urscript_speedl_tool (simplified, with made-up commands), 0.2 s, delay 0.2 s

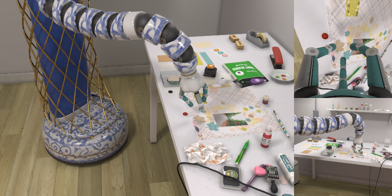R 193 729 1042, 30 95 11, 91 -25 -34, 42, tips 0 -29 147, 25 14 147, -25 15 146. Camera 1547, 0 56 83, 100 0 0

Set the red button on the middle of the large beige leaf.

speedl(in_tool([-0.001, -0.001, -0.001, 0.00, -0.03, -0.05]), a=5)
rq_move(180)
set_thumb([0.000, 0.000, 0.000])
set_index([0.000, 0.000, 0.000])
set_middle([0.000, 0.000, 0.000])
